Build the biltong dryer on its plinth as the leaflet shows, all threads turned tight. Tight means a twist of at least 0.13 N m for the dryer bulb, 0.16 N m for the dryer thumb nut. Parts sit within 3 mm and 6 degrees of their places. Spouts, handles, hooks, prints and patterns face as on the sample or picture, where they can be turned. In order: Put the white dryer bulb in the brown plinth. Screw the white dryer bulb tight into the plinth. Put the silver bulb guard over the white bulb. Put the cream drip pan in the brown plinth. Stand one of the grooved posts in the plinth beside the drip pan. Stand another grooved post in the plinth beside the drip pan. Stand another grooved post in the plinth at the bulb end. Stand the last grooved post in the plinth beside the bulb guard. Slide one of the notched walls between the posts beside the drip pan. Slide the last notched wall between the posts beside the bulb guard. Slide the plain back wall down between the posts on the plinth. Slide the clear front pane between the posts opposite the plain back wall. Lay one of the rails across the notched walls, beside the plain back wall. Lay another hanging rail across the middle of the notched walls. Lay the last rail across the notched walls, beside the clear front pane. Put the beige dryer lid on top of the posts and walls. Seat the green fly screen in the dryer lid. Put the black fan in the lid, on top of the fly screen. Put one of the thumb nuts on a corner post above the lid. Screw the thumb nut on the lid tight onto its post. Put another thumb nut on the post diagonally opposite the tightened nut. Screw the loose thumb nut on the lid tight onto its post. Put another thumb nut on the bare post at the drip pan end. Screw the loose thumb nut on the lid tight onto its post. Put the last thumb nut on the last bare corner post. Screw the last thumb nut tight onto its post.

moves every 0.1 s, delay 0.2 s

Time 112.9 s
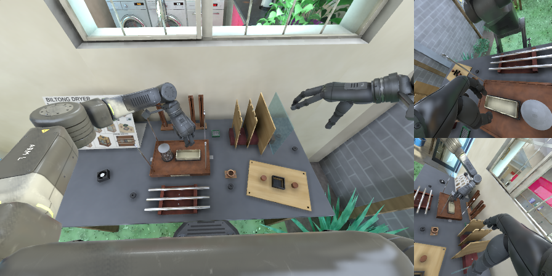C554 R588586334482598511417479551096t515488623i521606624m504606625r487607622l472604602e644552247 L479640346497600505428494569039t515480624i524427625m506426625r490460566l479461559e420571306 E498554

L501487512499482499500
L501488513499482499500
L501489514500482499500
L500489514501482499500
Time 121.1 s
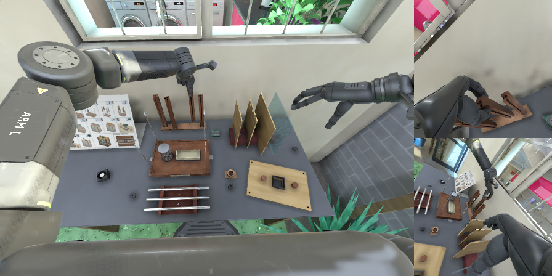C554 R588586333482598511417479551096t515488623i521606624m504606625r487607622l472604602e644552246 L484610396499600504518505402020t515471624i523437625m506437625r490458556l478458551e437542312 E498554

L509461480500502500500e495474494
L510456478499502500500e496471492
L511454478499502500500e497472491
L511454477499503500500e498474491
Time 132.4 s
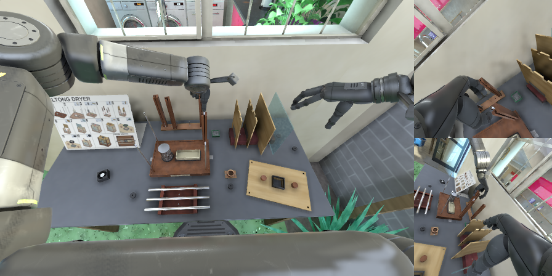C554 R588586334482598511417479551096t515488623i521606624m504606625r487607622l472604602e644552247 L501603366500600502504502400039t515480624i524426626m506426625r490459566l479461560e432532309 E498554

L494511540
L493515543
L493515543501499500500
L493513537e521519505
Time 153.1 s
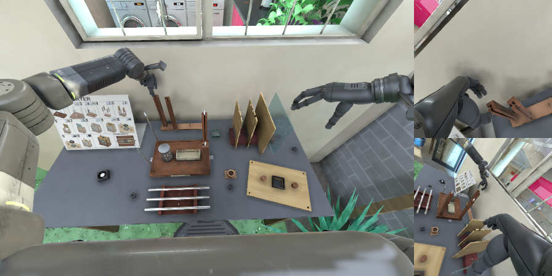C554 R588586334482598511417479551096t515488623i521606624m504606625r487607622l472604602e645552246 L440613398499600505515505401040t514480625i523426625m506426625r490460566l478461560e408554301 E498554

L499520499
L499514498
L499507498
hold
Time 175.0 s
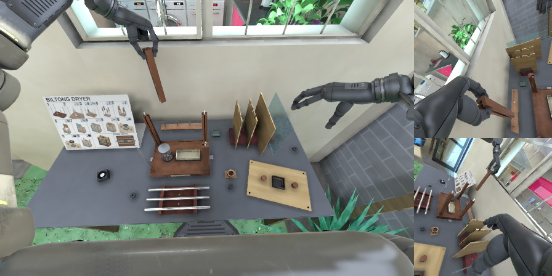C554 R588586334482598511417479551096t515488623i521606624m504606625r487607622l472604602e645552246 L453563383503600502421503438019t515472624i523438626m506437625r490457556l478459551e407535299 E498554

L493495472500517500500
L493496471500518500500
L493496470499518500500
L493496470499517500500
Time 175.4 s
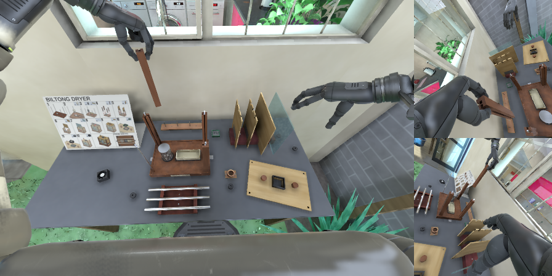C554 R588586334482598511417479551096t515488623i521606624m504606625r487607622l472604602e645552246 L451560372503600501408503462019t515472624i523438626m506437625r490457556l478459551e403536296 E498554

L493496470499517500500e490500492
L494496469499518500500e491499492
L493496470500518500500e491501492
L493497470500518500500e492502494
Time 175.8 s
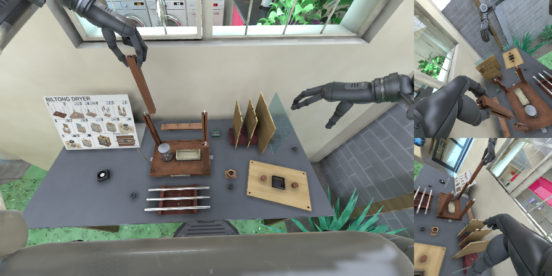C554 R588586334482598511417479551096t515488623i521606624m504606625r487607622l472604602e645552246 L448559359503600500401503488019t515472624i523438626m507437625r490457556l478459551e398537292 E498554

L493496470499518500500e492501492
L494497470499518500500
L493497470499518500500
L493496471499517500500
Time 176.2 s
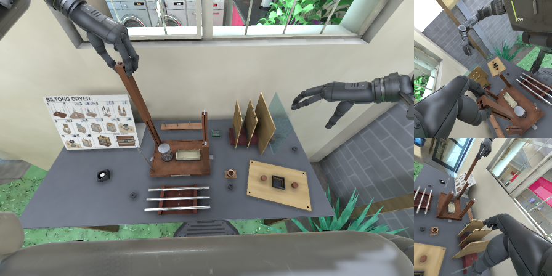C554 R588586334482598511417479551096t515488623i521606624m504606625r487607622l472604602e645552247 L446558346503600499401503515019t515472624i523438626m507437625r490457556l478459551e394538289 E498554

L494496471499517500500
L494497472499516500500
L494497474500515500500
L495497477500514500500
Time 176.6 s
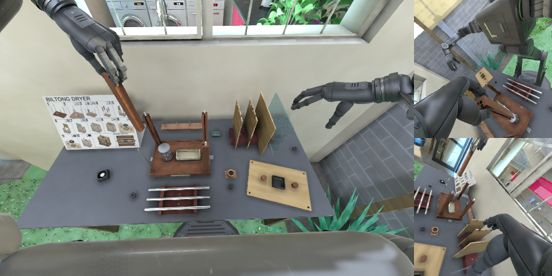C554 R588586334482598511417479551096t515488623i521606624m504606625r487607622l472604602e645552247 L444556334502600498409503541019t515472624i523438626m507437625r490457556l478459551e391539286 E498554

L496497481499512500500
L497498486499508500500e497498496
L497498490500505500500
L498498494500503500500
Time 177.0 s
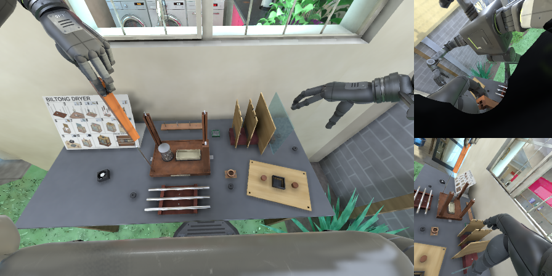C554 R588586334482598511417479551096t515488623i521606624m504606625r487607622l472604602e645552247 L442556324502600498420503560019t515472624i523438626m507437625r490457556l478459551e389540283 E498554

L499499497500502500500
L499501498
L499502499
L499503499
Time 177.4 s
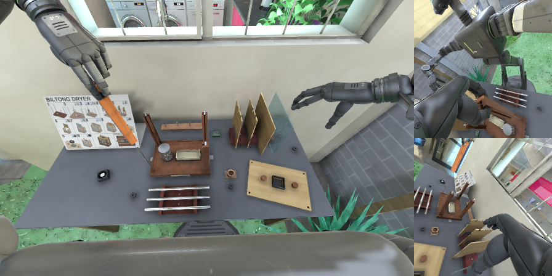C554 R588586334482598511417479551096t515488623i521606624m504606625r487607622l472604602e645552247 L441555321501600497423503564019t515472624i523438626m507437625r490457556l478459551e388540282 E498554

L499503499
L499503499
L500503500
hold
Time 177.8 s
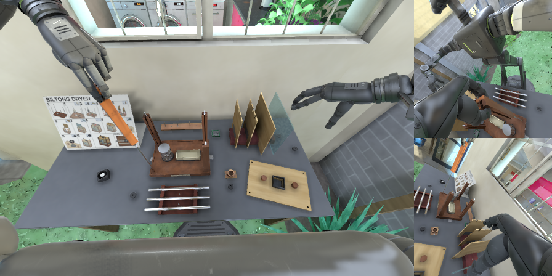C554 R588586334482598511417479551096t515488623i521606624m504606625r487607622l472604602e645552247 L441557321501600497423503564019t515472624i523438626m507437625r490457556l478459551e388540282 E498554

hold
L499499499
hold
hold
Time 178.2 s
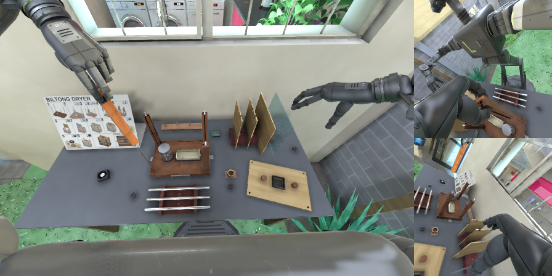C554 R588586334482598511417479551096t515488623i521606624m504606625r487607622l472604602e645552247 L442558321501600497423503564019t515472624i523438626m507437625r490457556l478459551e388541282 E498554

L498500499
L497502499
L498504500
L499504500
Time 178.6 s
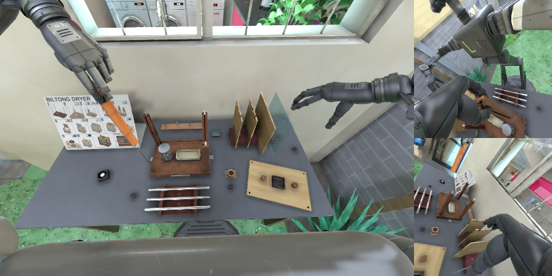C554 R588586334482598511417479551096t515488623i521606624m504606625r487607622l472604602e645552247 L441558321501600497423503564019t515472624i523438626m507437625r490457556l478459551e387541282 E498554

L500504499
L500504499
L499499499
hold
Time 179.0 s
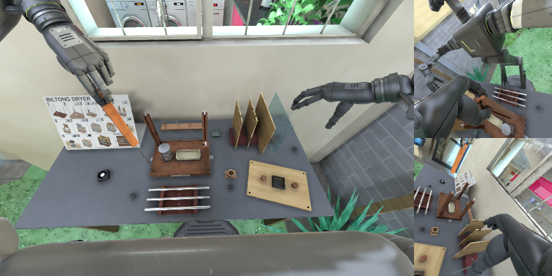C554 R588586334482598511417479551096t515488623i521606624m504606625r487607622l472604602e645552247 L441560321501600497423503564019t515472624i523438626m506437625r490457556l478459551e387542281 E498554

hold
hold
hold
hold
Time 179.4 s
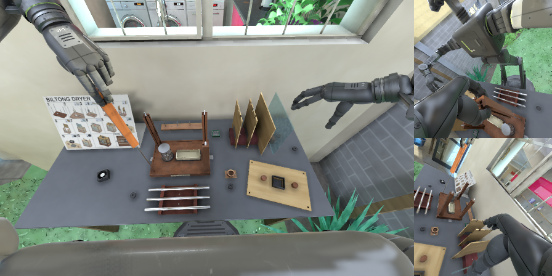C554 R588586334482598511417479551096t515488623i521606624m504606625r487607622l472604602e645552247 L441560321501600497423503564019t515472624i523438626m507437625r490457556l478459551e387542281 E498554

L499497500
L499495500
hold
hold
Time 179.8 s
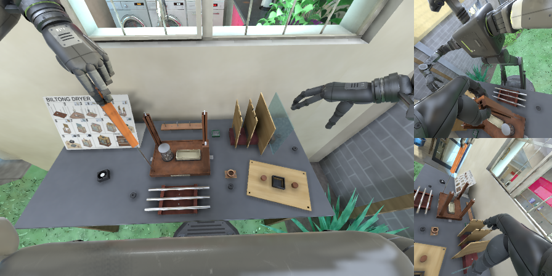C554 R588586334482598511417479551096t515488623i521606624m504606625r487607622l472604602e645552247 L441559321501600497423503564019t515472624i523438626m507437625r490457556l478459551e387542282 E498554

hold
L500500499
L501501500
L501503500
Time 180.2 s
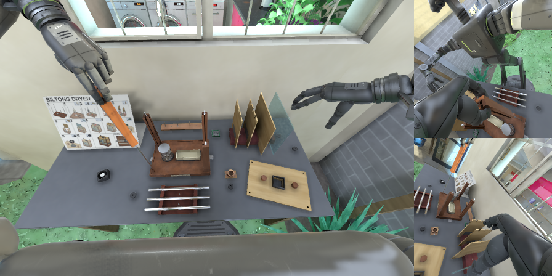C554 R588586334482598511417479551096t515488623i521606624m504606625r487607622l472604602e645552247 L441559321501600497423503564019t515472624i523438626m507437625r490457556l478459551e387541282 E498554

L500504499
L499504499
L499504499
L500504499
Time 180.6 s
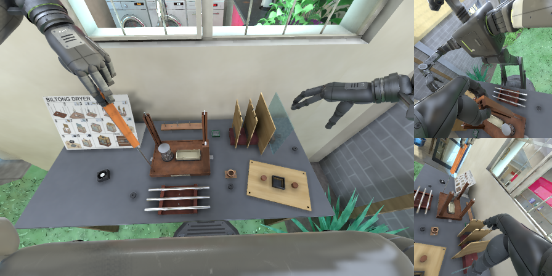C554 R588586334482598511417479551096t515488623i521606624m504606625r487607622l472604602e645552247 L441561321501600497423503564019t515472624i523438626m507437625r490457556l478459551e387542282 E498554

L500503499
L499502500
hold
hold
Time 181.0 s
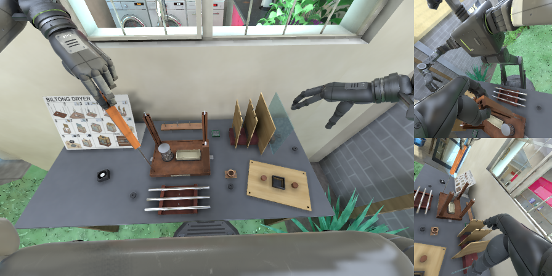C554 R588586334482598511417479551096t515488623i521606624m504606625r487607622l472604602e645552247 L442562321501600497423503564019t515472624i523438626m507437625r490457556l478459551e387543281 E498554

hold
L499505499t503479494i499512496m499509497l501500501
L500511499t504468487i498517493m499514493r500500501
L500516499500501500500t505466485i497519492m499516492
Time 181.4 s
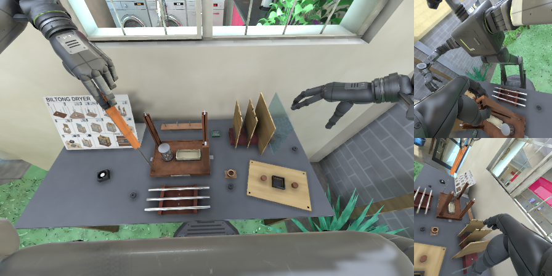C554 R588586334482598511417479551096t515488623i521606624m504606625r487607622l472604602e645552247 L441563321501600497423503564019t515472624i523438626m507437625r490457556l478459551e387543281 E498554

L499517499500502500500r500500499
L499518499500505500500m499515493l500500499
L499519499500509500500
L500522499500513500500e503506505
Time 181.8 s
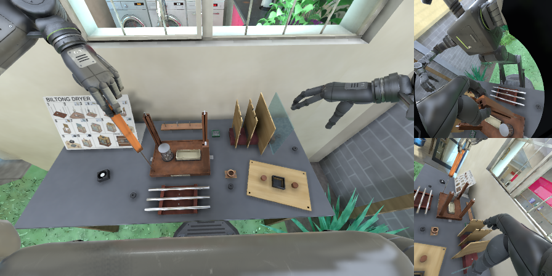C554 R588586334482598511417479551096t515488623i521606624m504606625r487607622l472604602e645552247 L441570321501600497425503566017t516470624i524438626m506438625r490457557l479459552e386546281 E498554

L500525499500516500500
L499526499500518500500
L499526499500518500500e505505506
L499526499500517500500e506500507
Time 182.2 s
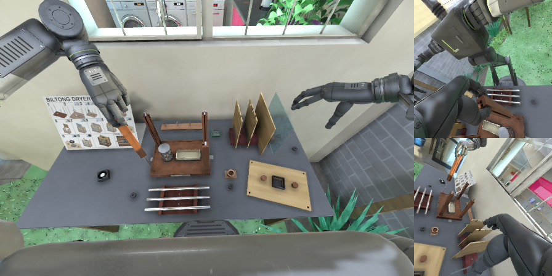C554 R588586334482598511417479551096t515488623i521606624m504606625r487607622l472604602e645552247 L442581321501600497440503580017t516470624i524438626m506438625r490457556l478459551e387550283 E498554

L499525499501517500500e507499508
L499526499500517500500e507498508
L499527499500517500500e506498506
L499526499500516500500e506499506
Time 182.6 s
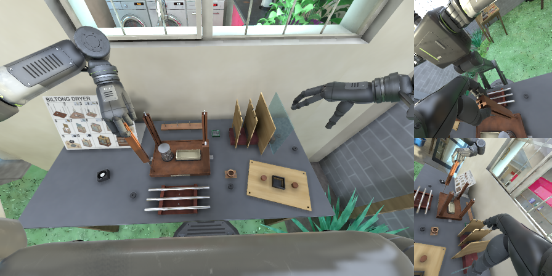C554 R588586334482598511417479551096t515488623i521606624m504606625r487607622l472604602e645552247 L441593320500600497464502593017t516470624i524438626m506438625r490457556l478459551e390551286 E498554

L499526499501515499500t503467486e506497506
L499530499502512499500e504500504
L500529500502507498500e503505503
L500525500502503498500
